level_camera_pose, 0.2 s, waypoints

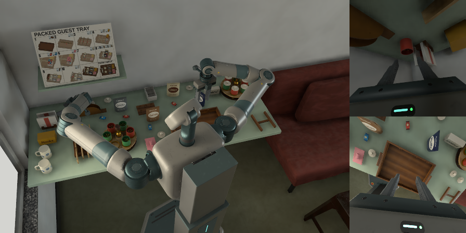R 211 1316 1290, 0 100 1, 84 0 54, 58. L -660 1469 1324, -72 64 26, -34 -1 -94, 67. Base. Camera 1558, 3 75 66, 100 -4 0
R553829572500600501584500554058 L335867581428564526466499406067 B500500500

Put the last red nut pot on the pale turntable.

L335868581428564526466500406067
